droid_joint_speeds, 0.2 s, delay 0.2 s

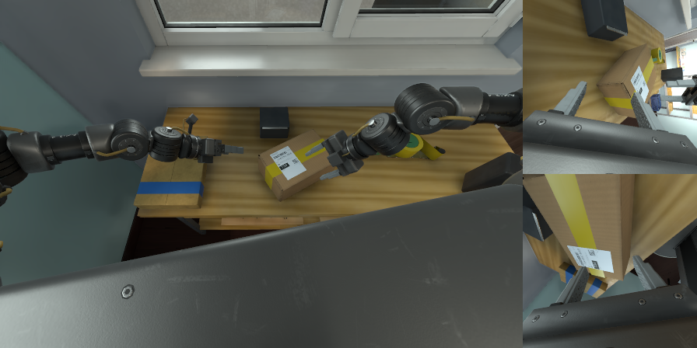R joints 74 66 -96 137 -48 -19 31, 380 -241 160, 22 45 -86, -83 -38 -41, 76. L joints 73 33 -105 106 -17 -6 -59, 496 12 140, 16 -79 -60, -51 -58 64, 76. Torso joints 795. Base. Camera 112 -11 691, 45 -9 -89, -19 -98 0

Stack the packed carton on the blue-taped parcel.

[-0.28, -0.05, -0.03, -0.19, 0.30, -0.10, -0.25, 0.31, 0.42, -1.05, -0.35, -1.22, -0.47, 1.05, -0.96, 0.30, 0.000, 0.000, 0.000, 0.00]
